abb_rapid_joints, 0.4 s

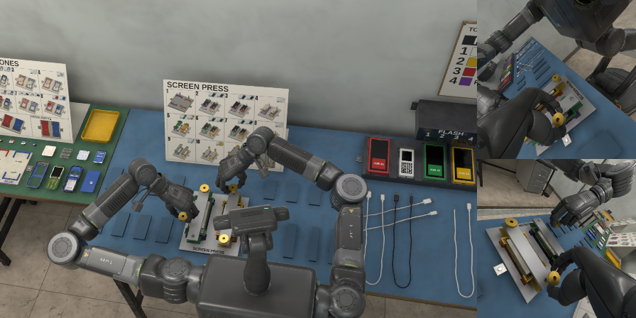R joints 101 1 -82 70 117 -72 -47, 444 157 88, 0 0 -100, -42 91 0, 23, tips 15 26 124, 24 65 125, 7 64 125, -10 42 56, -22 42 51. L joints 80 87 -58 123 128 -83 -58, 312 292 91, 1 1 -100, 10 99 1, 23, tips 15 -26 124, 24 -64 125, 6 -65 125, -10 -42 56, -22 -42 51. Torso joints 199. Base. Camera -490 -128 1635, 55 15 -82, 18 -98 -6
T_ROB_R: MoveAbsJ [100.9,0.7,-82.4,70.3,116.8,-72.2,-47.5], vmax, fine, tool0;
T_ROB_R: g_MoveTo 23.4;
T_ROB_R: Set_thumb [15.2,26.4,123.8];
T_ROB_R: Set_index [24.0,65.1,125.0];
T_ROB_R: Set_middle [6.6,64.5,125.2];
T_ROB_R: Set_ring [-10.4,42.0,56.2];
T_ROB_R: Set_little [-22.0,42.1,51.2];
T_ROB_L: MoveAbsJ [80.4,86.8,-58.2,123.0,127.6,-82.9,-57.9], vmax, fine, tool0;
T_ROB_L: g_MoveTo 22.9;
T_ROB_L: Set_thumb [15.1,-26.5,124.4];
T_ROB_L: Set_index [23.9,-63.6,125.5];
T_ROB_L: Set_middle [6.3,-65.2,125.3];
T_ROB_L: Set_ring [-10.1,-42.2,55.9];
T_ROB_L: Set_little [-21.9,-41.8,50.8];
Set_torso [199.3];
Set_base [0.0,0.0,0.0];

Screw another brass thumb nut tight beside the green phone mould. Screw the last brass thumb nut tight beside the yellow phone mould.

T_ROB_R: MoveAbsJ [100.3,1.6,-82.6,72.2,116.3,-71.5,-46.8], vmax, fine, tool0;
T_ROB_R: g_MoveTo 8.8;
T_ROB_R: Set_thumb [15.9,33.8,122.2];
T_ROB_R: Set_index [23.0,62.3,124.6];
T_ROB_R: Set_middle [6.5,61.7,123.7];
T_ROB_R: Set_ring [-10.6,42.2,56.0];
T_ROB_R: Set_little [-21.4,41.7,51.4];
T_ROB_L: MoveAbsJ [79.1,88.8,-57.6,134.0,128.9,-77.8,-54.6], vmax, fine, tool0;
T_ROB_L: g_MoveTo 7.9;
T_ROB_L: Set_thumb [16.0,-34.5,123.0];
T_ROB_L: Set_index [23.2,-59.2,124.2];
T_ROB_L: Set_middle [6.3,-61.3,124.0];
T_ROB_L: Set_ring [-10.2,-42.4,55.8];
T_ROB_L: Set_little [-21.4,-41.4,51.0];
